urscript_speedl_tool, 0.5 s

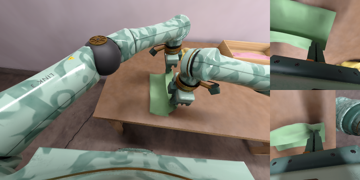R 166 383 190, 0 100 0, -10 0 -99, 2. L 176 386 370, 13 99 -3, 10 2 99, 2. Base. Camera 481, 0 84 54, 100 0 0

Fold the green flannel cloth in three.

speedl(in_tool([0.004, -0.001, 0.003, 0.02, 0.01, 0.02]), a=5) # right
rq_move(248) # right
speedl(in_tool([-0.003, -0.001, 0.002, 0.00, 0.00, 0.00]), a=5) # left
rq_move(249) # left
set_base([0.000, 0.000, 0.000])
